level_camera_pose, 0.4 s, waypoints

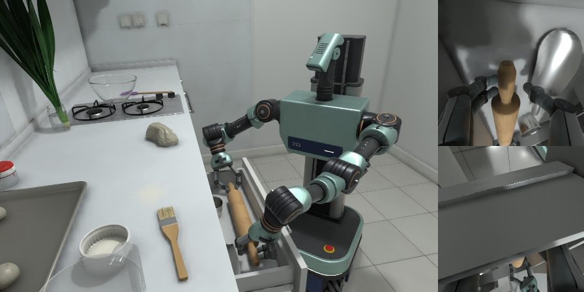R 9 679 1010, 26 81 -52, 96 -24 11, 15, tips 0 -12 144, 12 19 146, -12 23 145. L 59 676 668, -33 91 26, -94 -30 -15, 41, tips 0 29 145, 12 -29 147, -12 -29 147. Camera 707, -2 44 90, 100 5 0
R502670502526581448596476511015t500500500i500500500m500500500 L515669417467591526406470485041t500500500i500500500m500500500

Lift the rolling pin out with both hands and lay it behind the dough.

R502670503526581448596476511000t500517492i500484493m500488497 L515668417467591526406470485041m500499500
